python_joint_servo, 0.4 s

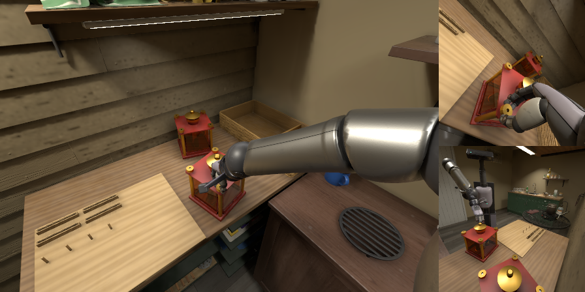R joints 148 14 30 110 -73 -23 57, 512 -14 157, -2 0 -100, 95 32 -2, 16, tips 10 24 104, 20 52 106, 5 53 105, -9 36 47. Torso joints 737. Base. Camera 138 -4 593, 79 -2 -61, -2 -100 0
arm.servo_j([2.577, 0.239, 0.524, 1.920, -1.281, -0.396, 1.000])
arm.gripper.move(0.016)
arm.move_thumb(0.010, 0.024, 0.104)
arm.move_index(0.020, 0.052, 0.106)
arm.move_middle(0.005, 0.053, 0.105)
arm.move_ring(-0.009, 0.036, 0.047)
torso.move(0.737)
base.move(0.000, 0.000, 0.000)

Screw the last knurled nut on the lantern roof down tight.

arm.servo_j([2.630, -0.196, 0.473, 1.746, -0.963, -0.833, 1.828])
arm.gripper.move(0.001)
arm.move_thumb(0.015, 0.036, 0.101)
arm.move_index(0.019, 0.045, 0.104)
arm.move_middle(0.005, 0.046, 0.102)
